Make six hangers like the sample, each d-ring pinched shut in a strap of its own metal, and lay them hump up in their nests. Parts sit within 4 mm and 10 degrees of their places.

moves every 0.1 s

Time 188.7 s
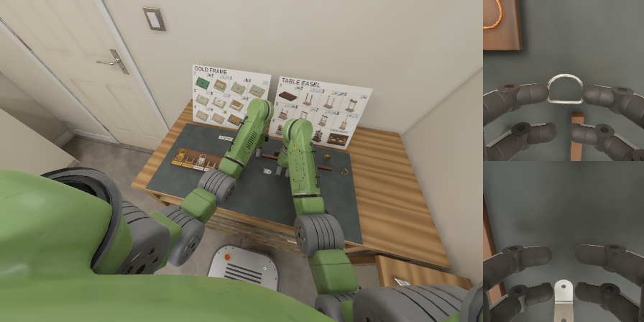C556 R550658340499600500475500403014t518486631i518516631m482516631r482484631e551613265 L520657363500600502526499597025t518522631i518480632m482487628r482512628e483615299

R539497490i500495500m500495500r500505500 L526500453498497500500
R531498492t500495498i500496498m500497498r500504498 L522501460498497500500
R520498494t500497500i500497500m500498500r500502500 L517501469
R509500496t500499500i500499500m500499500r500501500e502501499 L512501477t500496498i500507497m500499500r500501500e502499488
Rt500504499i500496498m500496498r500503498e501502501 L507500485e501497492
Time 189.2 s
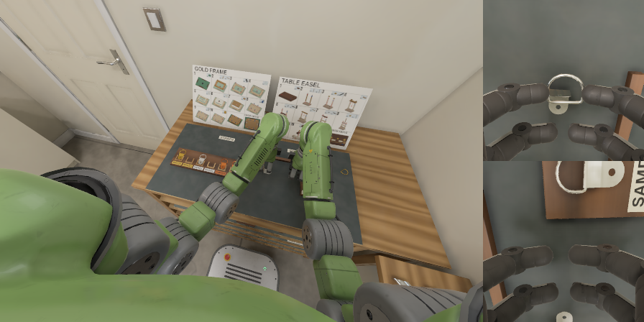C556 R561658337500600500475500403011t518485631i518512631m482513630r482488630e555614262 L529658346500600500522500597025t518522631i518481631m482488628r482512628e484619288

Rt500502500i500499500m500499500r500501500 L503500492500499500500
Rt500502499i500498499m500498499r500502499
Rt500503499i500496498m500496498r500505498
Rt500501501i500502501m500501501r500499501 Lt500495498i500508496m500501500
R499499499 Lr500499500
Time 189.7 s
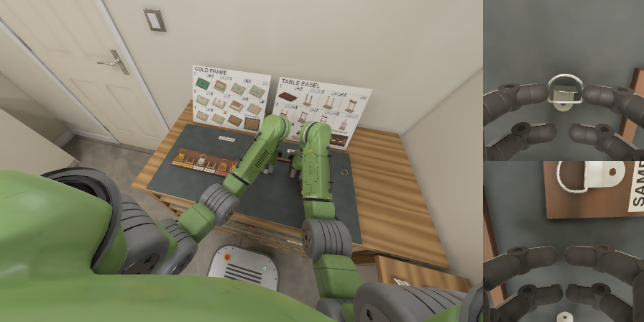C556 R561658337500600500475500403005t518488630i518509630m482510629r482491629e555614262 L530658345500600500521500598025t518522631i518481631m482487628r482513628e484618287

hold
R498499499
hold
R499499500 Li500507497m500499500r500501500
Lt500496498
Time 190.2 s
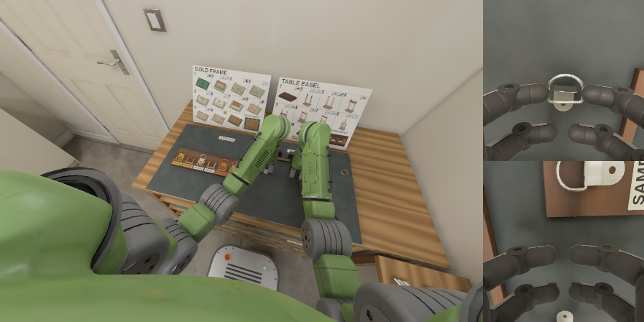C556 R561658337500600500475500403008t518488631i518512631m482512630r482488630e555614262 L530658345500600500521500598025t518522631i518481631m482488628r482512628e484618287

hold
L500500499500501500500
L500501499500504500500
L500502499500506500500t500495498m500501500
L500506498r500499500
L501510498500502500500
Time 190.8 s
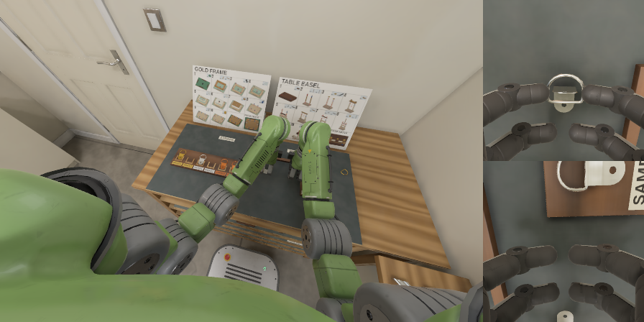C556 R561658337500600500475500403008t518488631i518512631m482512630r482488630e555614263 L530660345499600500527500596025t518522631i518481631m482488628r482513628e484619287

L501512498
L501512499
L501511499m500499500r500501500
L502510499t500496498
L501508498i500506497
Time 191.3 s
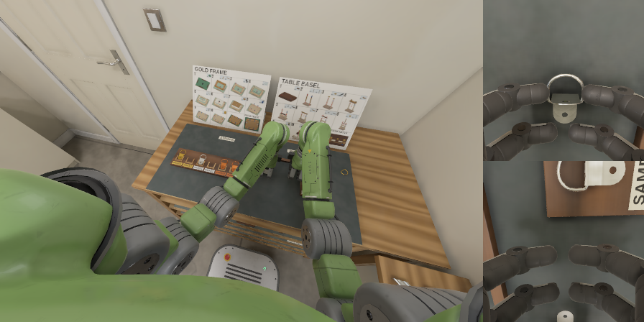C556 R561658337500600500475500403008t518488631i518512631m482512630r482488630e555614263 L531666345499600500528500596025t518522631i518481631m482487628r482513628e484622286

L500506499t500497498i500505498
L499504499t500499499i500502499
L499503499t500501500i500499500
Li500498500m500499500r500501500
Lt500502500i500497500m500498500r500502500
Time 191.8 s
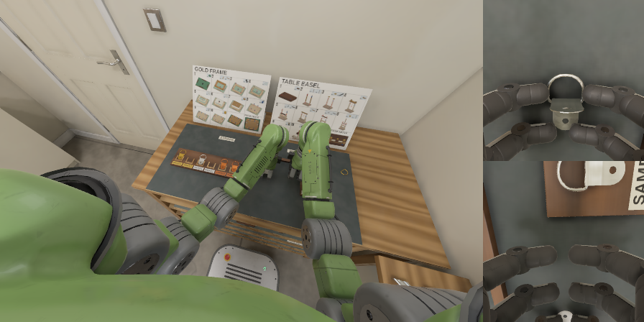C556 R561658337500600500475500403008t518488631i518512631m482512630r482488630e555614263 L531668345499600500528500596027t518522631i518480631m482487628r482513628e484623286

Lt500505500i500494500m500491501r500509501
Lt500506500i500493499m500488501r500512501
Lt500503500m500489502r500511502
Lt500501499i500498499
hold
